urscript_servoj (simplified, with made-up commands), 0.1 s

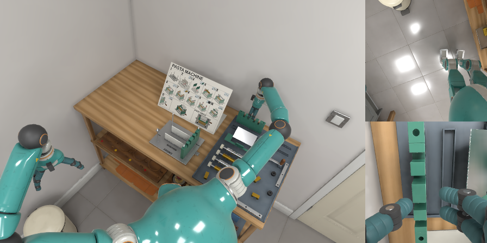R joints 70 102 -69 58 -71 87 37, 368 -701 145, 0 0 -100, -45 89 0, 28, tips 0 -23 145, 12 22 146, -12 22 146. L joints 150 93 -98 102 -52 115 -46, 331 329 408, 0 0 -100, 0 -100 0, 126, tips 0 75 145, 12 -74 147, -12 -74 147. Torso joints 469. Base. Camera -221 211 1249, 52 -36 -78, -51 -86 6
right: servoj([1.2269, 1.7818, -1.2106, 1.0130, -1.2421, 1.5193, 0.6463])
right: rq_move(199)
right: set_thumb([0.000, -0.023, 0.145])
right: set_index([0.012, 0.022, 0.146])
right: set_middle([-0.012, 0.022, 0.146])
left: servoj([2.6251, 1.6234, -1.7018, 1.7859, -0.9080, 2.0061, -0.7959])
left: rq_move(0)
left: set_thumb([0.000, 0.075, 0.145])
left: set_index([0.012, -0.074, 0.147])
left: set_middle([-0.012, -0.074, 0.147])
set_torso([0.469])
set_base([0.000, 0.000, 0.0000])

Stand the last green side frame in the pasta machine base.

right: servoj([1.2708, 1.7704, -1.2613, 0.9714, -1.2364, 1.5126, 0.6441])
right: rq_move(198)
right: set_thumb([0.000, -0.024, 0.145])
left: servoj([2.6263, 1.6242, -1.7012, 1.7865, -0.9074, 2.0075, -0.7949])
